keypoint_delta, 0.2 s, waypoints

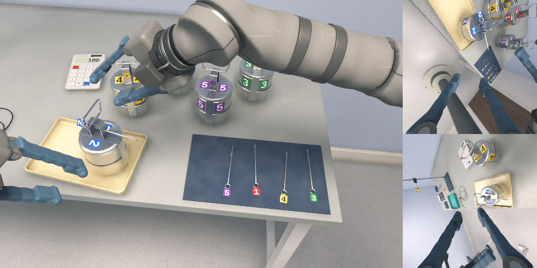R -154 414 432, -71 66 25, 62 75 -22, 40. L -214 467 269, 49 82 30, 70 -57 43, 50. Camera 1490, 1 79 62, 100 -1 0

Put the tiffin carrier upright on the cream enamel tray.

done
